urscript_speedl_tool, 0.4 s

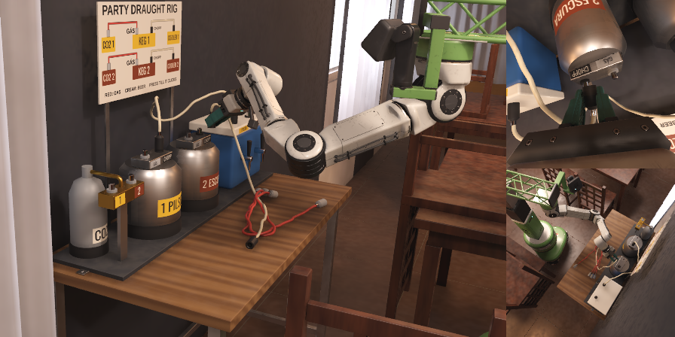R -99 411 1812, -68 63 36, -55 -11 -83, 24. Camera 696, 2 29 96, 100 -6 0

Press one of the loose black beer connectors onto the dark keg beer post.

speedl(in_tool([-0.056, -0.023, 0.088, -0.08, -0.23, -0.34]), a=5)
rq_move(255)
